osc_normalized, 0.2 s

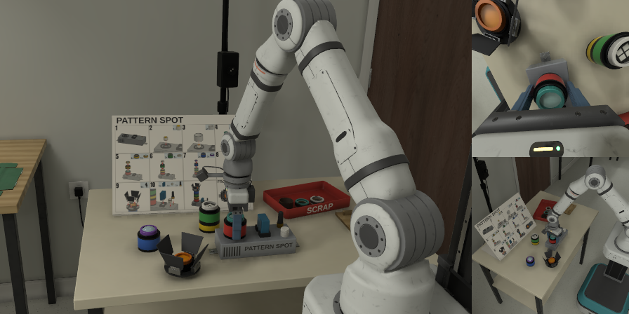R 208 -470 66, 0 -1 -100, -12 -99 1, 66. Base. Camera 478 619 666, -22 -91 -34, -97 22 4

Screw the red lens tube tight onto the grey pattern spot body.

[0.000, 0.000, -0.002, 0.000, 0.000, 0.664, -0.20, 0.000, 0.000, 0.000]
